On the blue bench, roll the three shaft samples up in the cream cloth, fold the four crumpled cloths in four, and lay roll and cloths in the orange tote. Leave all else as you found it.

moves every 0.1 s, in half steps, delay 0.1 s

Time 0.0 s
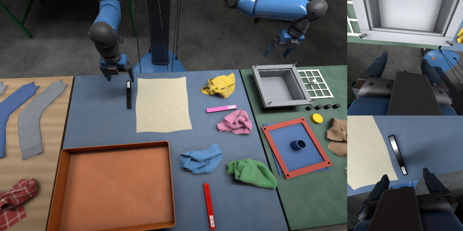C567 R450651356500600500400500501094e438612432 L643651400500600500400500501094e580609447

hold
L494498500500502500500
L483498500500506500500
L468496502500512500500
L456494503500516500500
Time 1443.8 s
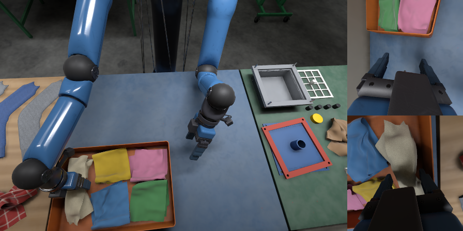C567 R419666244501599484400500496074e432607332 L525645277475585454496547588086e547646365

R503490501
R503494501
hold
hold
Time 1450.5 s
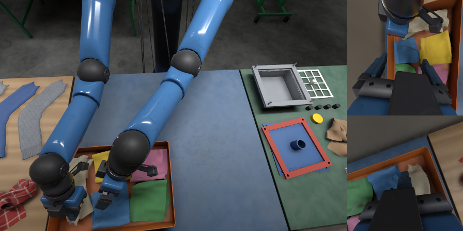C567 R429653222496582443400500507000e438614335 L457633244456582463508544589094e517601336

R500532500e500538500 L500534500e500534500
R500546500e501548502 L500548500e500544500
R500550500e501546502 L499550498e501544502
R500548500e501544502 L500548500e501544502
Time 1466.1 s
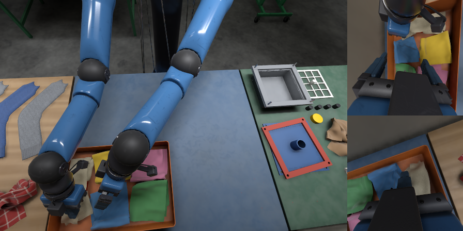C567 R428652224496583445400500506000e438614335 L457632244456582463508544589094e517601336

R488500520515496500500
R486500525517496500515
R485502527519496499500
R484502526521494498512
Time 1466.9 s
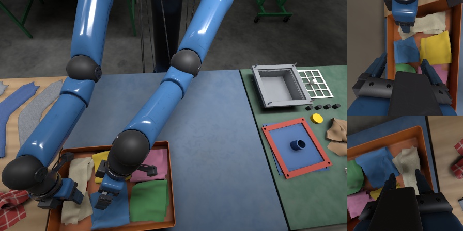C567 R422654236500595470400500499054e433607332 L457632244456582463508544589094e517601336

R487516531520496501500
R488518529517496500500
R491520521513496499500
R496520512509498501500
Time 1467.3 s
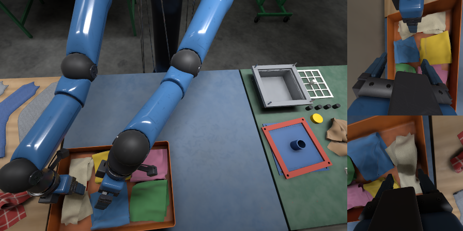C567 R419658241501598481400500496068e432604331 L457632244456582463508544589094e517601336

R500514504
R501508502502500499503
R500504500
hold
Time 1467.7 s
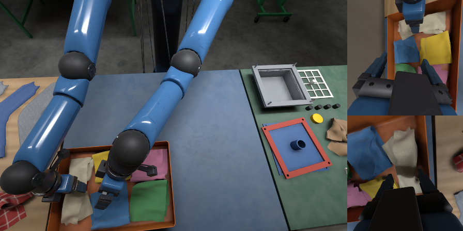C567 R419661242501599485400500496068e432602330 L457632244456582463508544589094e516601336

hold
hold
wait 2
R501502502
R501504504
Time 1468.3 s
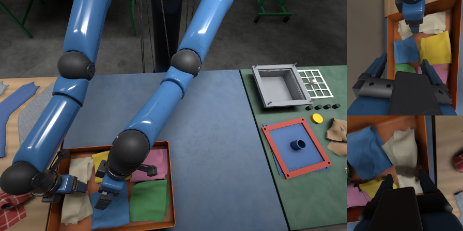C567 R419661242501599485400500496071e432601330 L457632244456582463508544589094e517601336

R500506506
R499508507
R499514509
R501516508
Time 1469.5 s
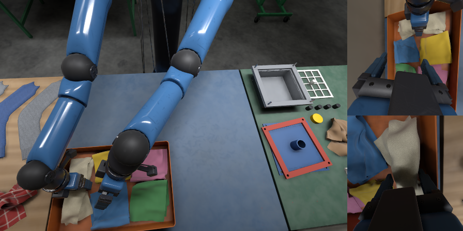C567 R419671244501599485400500496071e432605331 L457632244456582463508544589094e517601336

R500510500
R500504500
hold
R500502500
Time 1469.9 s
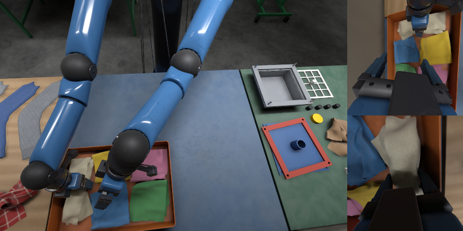C567 R419673244501599485400500496071e432604331 L457632244456582463508544589094e516601336

R500500500
hold
hold
hold
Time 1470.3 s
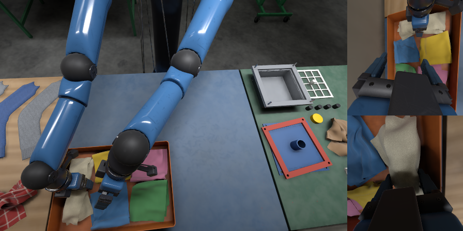C567 R419674244501599485400500496071e432604331 L457632244456582463508544589094e517601336

hold
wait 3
R500500500500500500497
hold
hold
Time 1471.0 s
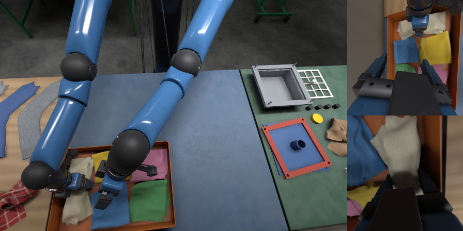C567 R419674244501599485400500496071e432604331 L457632244456582463508544589094e517601336

R500498500500500500496
R501498502500500500497
hold
R500500500500500500497
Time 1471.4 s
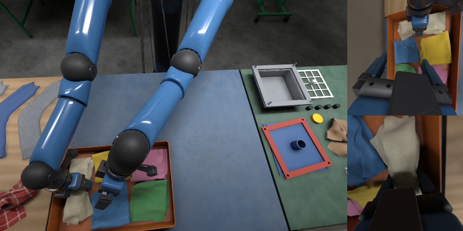C567 R419673244501599485400500496065e432605331 L457632244456582463508544589094e516601336

R500500500
R500500500500500500497
hold
R500498500500500500497
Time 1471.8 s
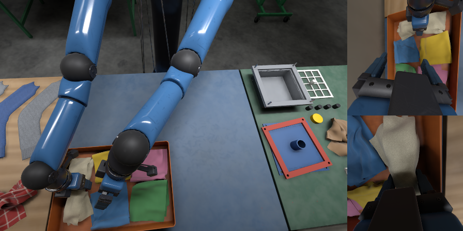C567 R419674244501599485400500496059e431604331 L457632244456582463508544589094e517601336

hold
R501498502500500500497
hold
R500500500500500500497
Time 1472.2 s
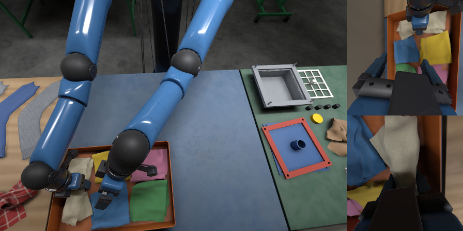C567 R419673244501599485400500496054e432604331 L457632244456582463508544589094e517601336

hold
hold
hold
R500500500498500501497
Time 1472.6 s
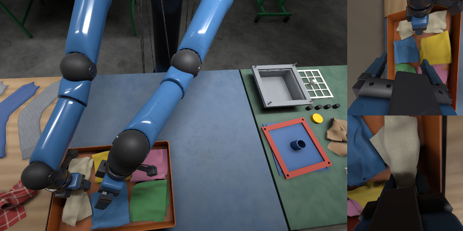C567 R419674244501599485400500496051e432604331 L457632244456582463508544589094e517601336

hold
R501500502500500500497
hold
R501500502500500500497
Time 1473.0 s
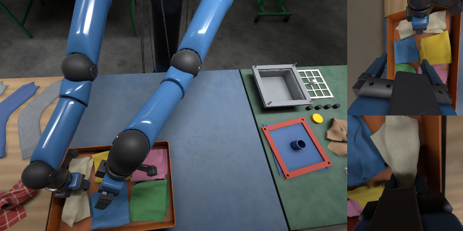C567 R419673244501599484400500496046e432605331 L457632244456582463508544589094e516601336

hold
hold
hold
hold
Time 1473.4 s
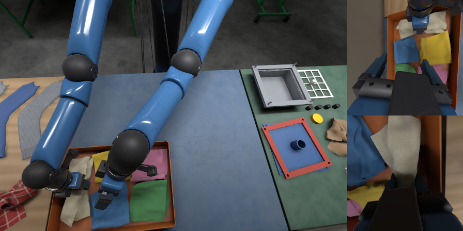C567 R419674244500599484400500496045e432606332 L457632244456582463508544589094e516601336

hold
hold
hold
hold
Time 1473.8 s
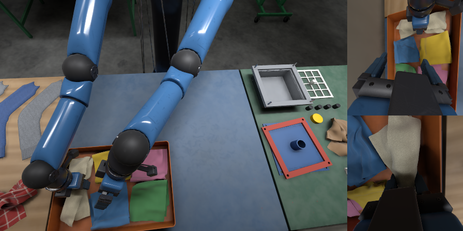C567 R419674244500599484400500496045e432606332 L457632244456582463508544589094e517601336

hold
hold
hold
hold
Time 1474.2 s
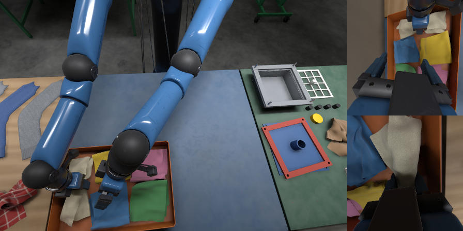C567 R419674244500599484400500496045e432606332 L457632244456582463508544589094e517601336

hold
hold
hold
hold
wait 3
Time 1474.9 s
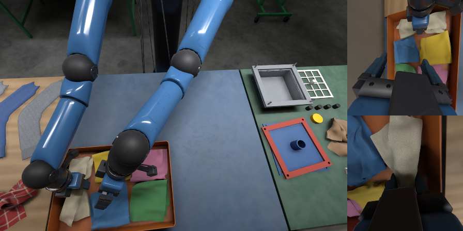C567 R419674244500599484400500496045e432606332 L457632244456582463508544589094e517601336

hold
hold
hold
hold
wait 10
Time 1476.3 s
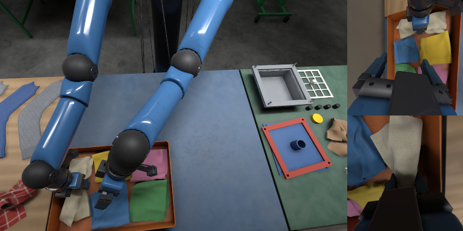C567 R419674244500599484400500496045e432606332 L457632244456582463508544589094e517601336

hold
hold
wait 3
R500496500
R500494500
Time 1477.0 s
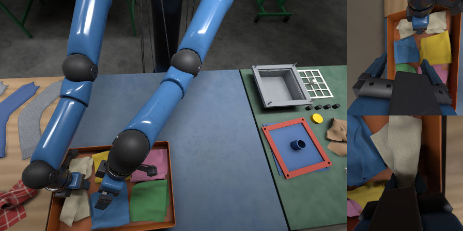C567 R419674244500599484400500496045e432606332 L457632244456582463508544589094e517601336

R500492500
R500492500500500500497
R500490500
R500486500
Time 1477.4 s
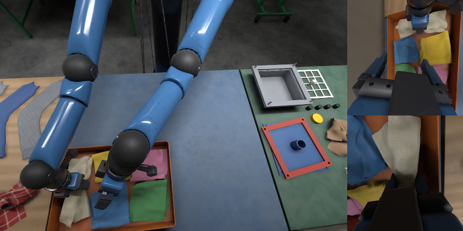C567 R419672244500599484400500496045e432606332 L457632244456582463508544589094e517601336

R501488502
R501490502
R500490500
R500492500
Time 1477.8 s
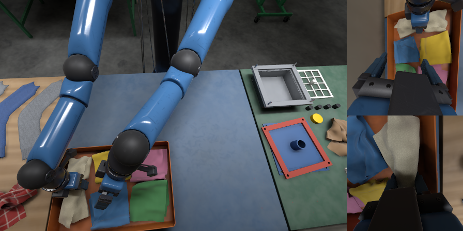C567 R419670244500599484400500496045e432606332 L457632244456582463508544589094e517601336

hold
hold
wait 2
R500494500 L501496502
R500486500e499484498 L501488502e500488500
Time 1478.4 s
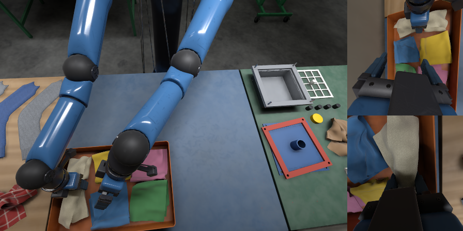C567 R419669244501599484400500496045e432606332 L457632244456582463508544589094e517601336

R500474500e499470498 L501476502e500474500
R501462502e499460498 L501462502e500462500
R501452502e500456500 L501454502e500456500
R501444502e500454500 L500444500e499450498
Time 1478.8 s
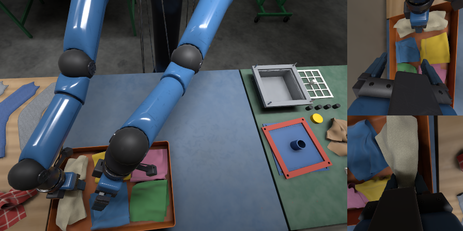C567 R419661244501599484400500496045e432598332 L457625244456582463508544589094e517593336

R501442502e500456500 L500442500e499450498
R500446500e500456500 L501446502e499452498
R500452500e500454500 L501454502e500456500
R501454502e500454500 L500454500e500456500
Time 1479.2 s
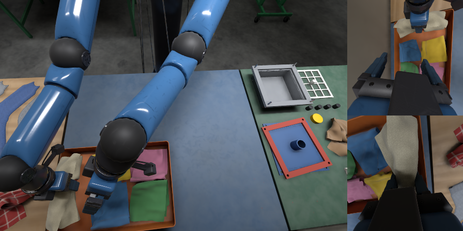C567 R419651244500599484400500496045e432591332 L457614244456582463508544589094e516585336

R501454502e500454500 L500454500e500454500
R500454500e500454500 L500454500e500454500
R500454500e499454498 L501456502e500456500
R501454502e500454500 L501456502e500456500
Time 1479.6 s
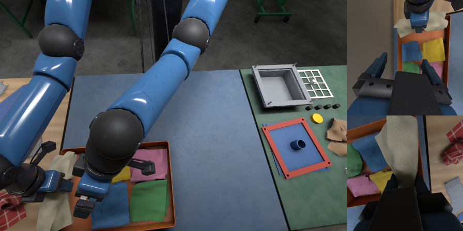C567 R419640244501599484400500496045e432578332 L457603244456582463508544589094e516572336

R501454502e500456500 L501454502e500456500
R501454502e500454500 L500454500e500456500
R500458500e499454498 L500458500e500456500
R500468500e499454498 L501468502e500460500
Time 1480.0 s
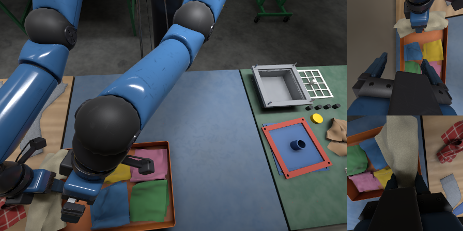C567 R419631244501599484400500496045e432571332 L457595244456582463508544589094e516565336

R500478500e499468498 L501480502e500476500
hold
hold
R500498500
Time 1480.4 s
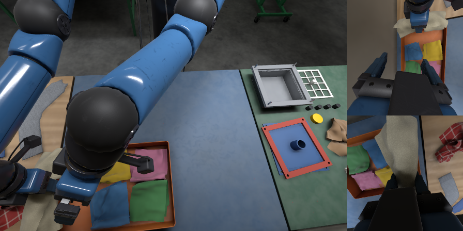C567 R419628244501599484400500496045e432564332 L457592244456582463508544589094e517559336

hold
hold
hold
hold
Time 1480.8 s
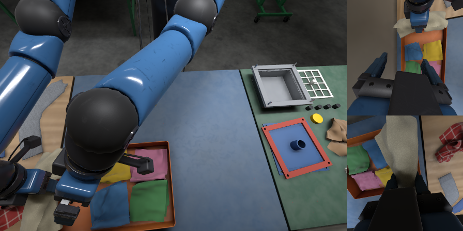C567 R419628244500599484400500496045e432565332 L457591244456582463508544589094e517560336

hold
L500498500
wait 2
R502498506500498500500 L504500505
R506498509 L509502507500502500500
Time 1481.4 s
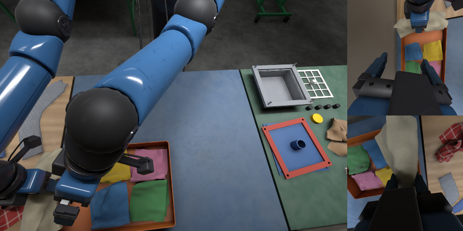C567 R419628244501599484400500495045e432566332 L457591244456582463508544589094e517560336

R508500514500496500500 L514504509
R510502520500494500500 L520506512499504498500
R513504527500494500500 L528510517500504496500
R516504535500492500500 L534512521500506496497
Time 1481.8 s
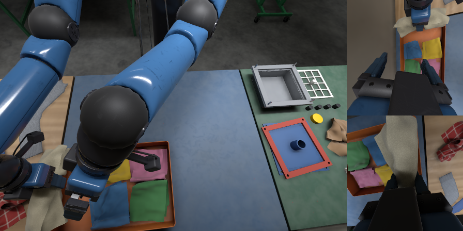C567 R421629248501599484400500492045e433574337 L462593246457583464511544589094e519566338

R518504540500490500500 L539514523501506497500
R522506543500488500500 L545516525501508497495
R523506547500488500500 L548518528500508496500
R523506547500488500500 L550520527498508494500
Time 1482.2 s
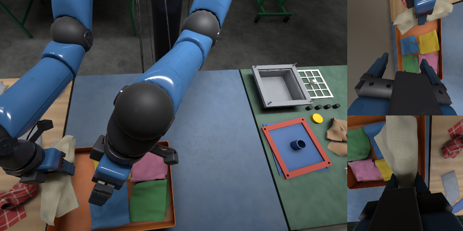C567 R426630258503599484401500483045e435586345 L471597252457584467517543588089e524575341

R524508544500486500500 L546518529499508496500
R526508543502484499500 L546518529500508496497
R530510542502484499500 L547518526500508496500
R532510541500484500500 L547518526500508496500
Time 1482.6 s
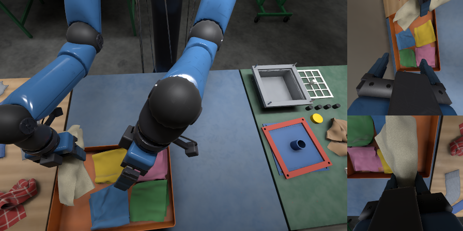C567 R432632267504599485404500472045e438594353 L482601258458585469524544587086e530584345

R533510539500482500500 L547518526500508496500
R533510539500480500500 L546518529500508496497
R533510539500482500500 L548518528500508496500
R533510539502482499500 L547518526500508496500
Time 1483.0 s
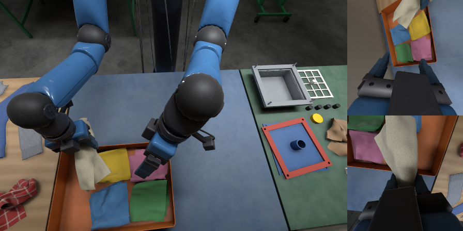C567 R438634274506599485408500460045e440599358 L491605263459586471529543585083e534589348

R535510538500482500500 L547518526500508496500
R535510538500480500500 L548520528502508495497
R533510539500480500500 L546520529500508494500
R535510538500482500500 L544520530500508494500
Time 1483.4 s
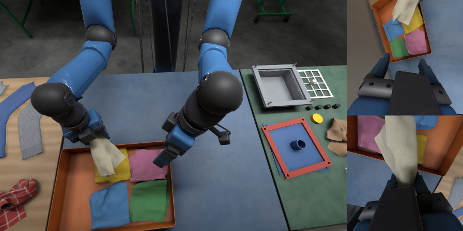C567 R445637283508599486415500447045e443605365 L502609269460588474536541584080e539594353

R535510538500482500500 L543522532499510492500
R533510539502482499500 L541524533498512490496
R533512539502482499500 L536526535497512488500
R533512539500480500500 L536528537499510486500
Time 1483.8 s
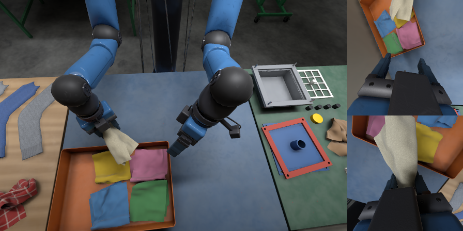C567 R453639291510599488423500436045e446608372 L511614276464590475545540580076e543600358

R535510538500480500500 L535528538498510484500
R535510538500482500500 L535528538496512484496
R535512538500482500500 L535528538497512486500
R534512536500480500500 L535528540497512486500
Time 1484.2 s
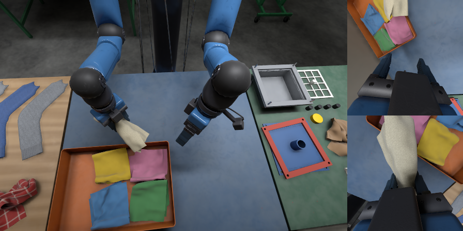C567 R460642299511599489433500426045e448612379 L518620284472593475556536574072e545605366

R536514535500480500500 L535528538496512484500
R537516533500480500500 L535528538496512484496
R537516533501480497500 L535528538497512486500
R537516533501480497500 L535528538497512486500
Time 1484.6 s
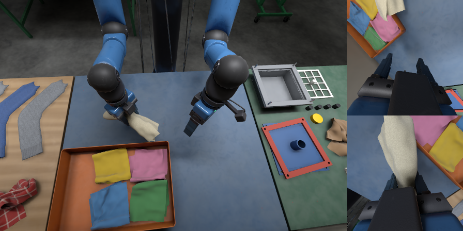C567 R468646307512599491445499416045e449614386 L526627292480595475567532567068e548610375

R536516531500480500500 L535528538498512484500
R537516533500480500500 L535526538498512484496
R537516533500480500500 L535526538497512486500
R537518533500480500500 L535528538497512486500
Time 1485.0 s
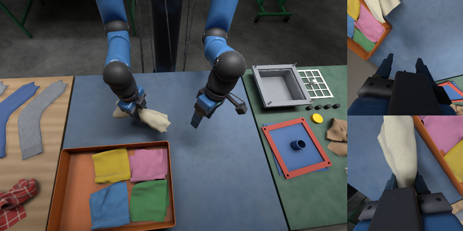C567 R476649314514599494459500409045e450615391 L534633300489596474576525560064e549614385

R537518533499480498500 L535528538497512486500
R536516531499480498500 L534528536497512486495
R536516531502480499500 L530530537499514486500
R537516533500480500500 L525530542502516488500
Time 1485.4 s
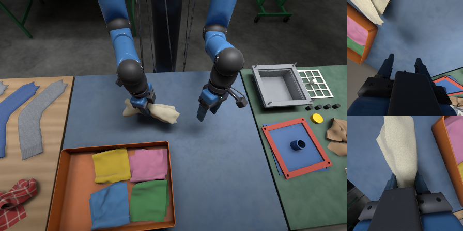C567 R484654321515599496473500404045e451617396 L541639309496596472583519552059e551617396

R537518533500480500500 L520532544505518491500
R536518531500480500500 L513532544508520493496
R536518531500482500500 L508532542510520494500
R534522532500484500500 L506532541511520496500
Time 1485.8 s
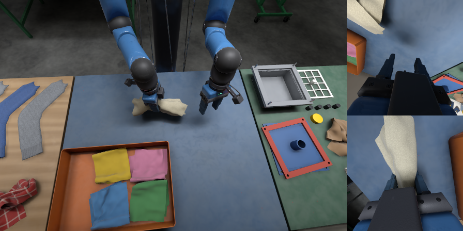C567 R492658328515599498488500401045e452617399 L545646318499597477591511540055e553618405

R532526530501486497500 L506530541511520496500
R530528527501488497500 L505530539511520496496
R526528522500492500500 L504528537511518496500
R520526518500494500500 L504522533509516496500
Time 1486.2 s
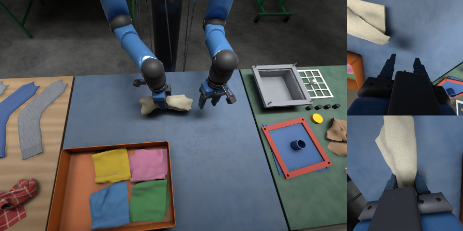C567 R499664334516599500498500400045e452618403 L546653327499599485596505526051e553619411

R513522512 L504518526507514497500
R507520508500498500500 L504514520506510498500
R501516504500498500500 L501510514504506499500
R500510500 L501508508504504499500
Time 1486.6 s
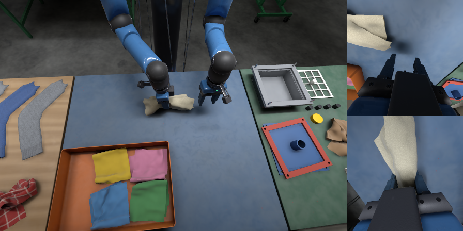C567 R502669336515599500501500400045e452618404 L547657332500599490598502517051e553619415

R500504500 L500504504
hold
hold
hold
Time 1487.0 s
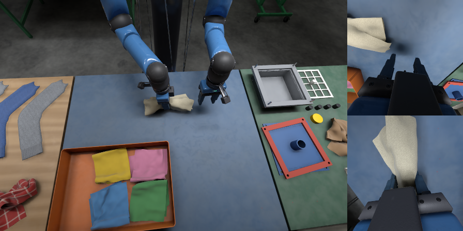C567 R502670336516599500501500400045e451618404 L547658333501600491599501516051e553619415

hold
hold
hold
hold
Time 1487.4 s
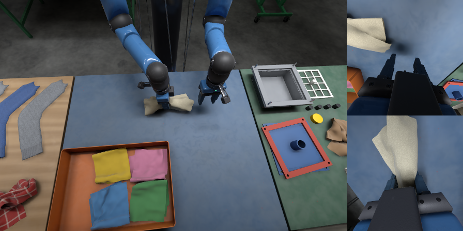C567 R502670336516599500501500400044e451618404 L547658333501600491599501516051e553619415

hold
R500504500
R500510500
R500514500
R500516500
R499514503
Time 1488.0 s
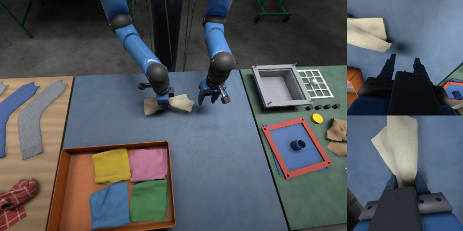C567 R502672336516599500501500400044e451618404 L547658333501600491599501516051e553619415

R498512501
R500510500
R500506500
R500504500
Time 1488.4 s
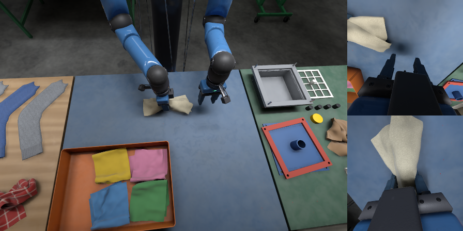C567 R502674336516599500501500400044e451618404 L547658333501600491599501516051e553618415

hold
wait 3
R500502500500500500507
hold
hold
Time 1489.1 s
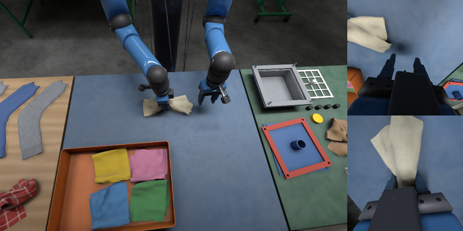C567 R502674336516599500501500400044e451618404 L547658333501600491599501516051e553619415

hold
hold
hold
R500498500500500500510
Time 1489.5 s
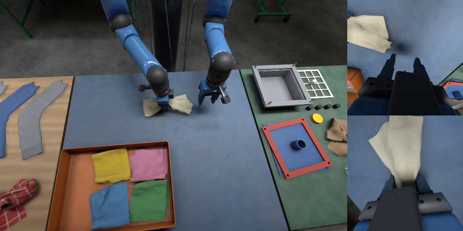C567 R502675336516599500501500400052e451618404 L547658333501600491599501516051e553619415

hold
hold
hold
R501500502500500500510
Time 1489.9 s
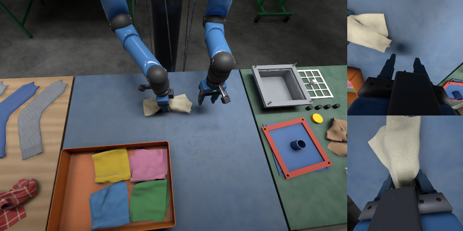C567 R502675336516599500501500400062e451618404 L547658333501600491599501516051e553619415

hold
R500500500
hold
R500500500500500500508
hold
